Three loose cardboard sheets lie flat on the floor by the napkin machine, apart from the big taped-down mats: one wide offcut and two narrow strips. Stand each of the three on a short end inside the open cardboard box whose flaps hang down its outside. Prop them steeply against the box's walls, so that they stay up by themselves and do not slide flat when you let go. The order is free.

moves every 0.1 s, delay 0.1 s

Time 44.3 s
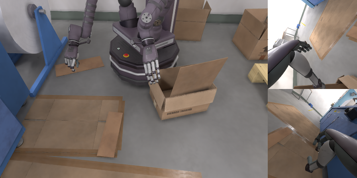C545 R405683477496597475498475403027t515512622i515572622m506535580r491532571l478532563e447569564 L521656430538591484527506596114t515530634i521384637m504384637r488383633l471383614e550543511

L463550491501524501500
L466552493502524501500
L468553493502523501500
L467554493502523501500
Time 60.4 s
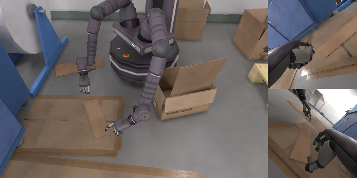C545 R415748482507596473523473407027t515512622i515572622m506535580r491532571l478532563e438622547 L471754404471595495593530522000t535411606i529383640m506469567r491471561l479470557e535631455

R500542497499503501500e502544501 L496537498500500501500
R500540497499503501500e504542502 L496534498
R500530498 L497526499
R500521499500502500500 L498518499
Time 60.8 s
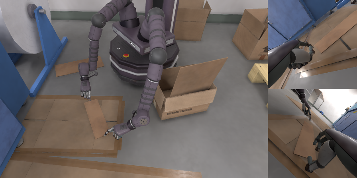C545 R414760481506596473520472406027t515512622i515572622m506535580r491532571l478532563e438633548 L470765403470595495593530522000t535411606i529383640m506469567r491471561l479470557e532642457

R500510499
L499503500
hold
hold
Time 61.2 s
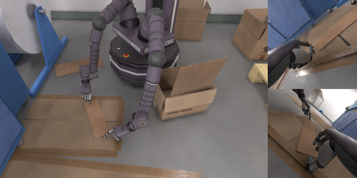C545 R414764481505596473519473406027t515512622i515572622m506535580r491532571l478532563e439638548 L470768403470595495593530522000t535411606i529383640m506469567r491471561l479470557e531648458

hold
R500499500 L500499500
R500501500 L500501500
R500503500 L500503500
R500506500 L500505500
R500507500 L500506500
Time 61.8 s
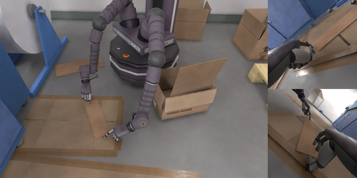C545 R414765480505596473519472406027t515512622i515572622m506535580r491532571l478532563e439640549 L470769403470595495593530522000t535411606i529383640m506469567r491471561l479470557e530650459

R500507500 L500506500
R500506500 L500506500
R500499500 L500498500
Rt499500500
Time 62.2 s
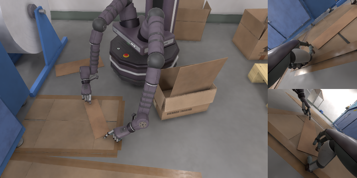C545 R414767480505596473519473406027t516512622i515572622m506535580r491532571l478532563e438641549 L470771403470595495593531522000t535411606i529382640m506469567r491471561l479470557e530652460

Rt499499500 Li500501500
hold
R500499500
Li501501500
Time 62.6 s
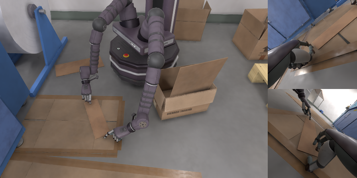C545 R414767480505596473519473406027t515512622i515572622m506535580r491532571l478532563e438641549 L470771403470595495593531522000t535411606i529382640m506469567r491471561l479470557e530651459

Li500501500
L501501500
L501503500
L501506501
L500507501i500501501
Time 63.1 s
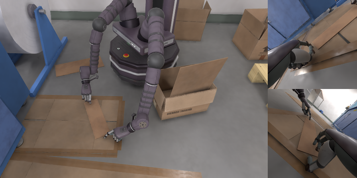C545 R414767481505596473519473406027t515512622i515572622m506535580r491532571l478532563e438641549 L470771403470595495593531522000t535411606i530381639m506469567r491471561l479470557e530652460

L500498500
hold
Li499504502
R500499500 Li499503502
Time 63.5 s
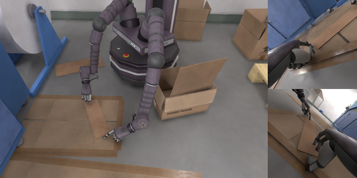C545 R414767481505596473519473406027t515511622i515572622m506535580r491532571l478532563e438641549 L470771403469595495592531522000t535411606i530381640m506469567r491471561l479470557e530652460

Li499503501
hold
L500500501i500502500
R501499498t500499501 Li500502501
R502499496
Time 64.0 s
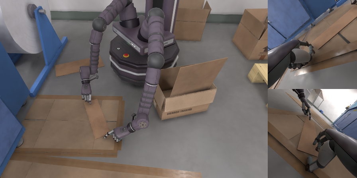C545 R414767481505596473519473406027t515511622i515572622m506535580r491532571l478532563e438641549 L470771403469595495593531522000t535411606i530382640m506469567r491471561l479470557e530652460

R503499494
R503499493t499500500
R504499493
R503499493t499501500 Li499503501
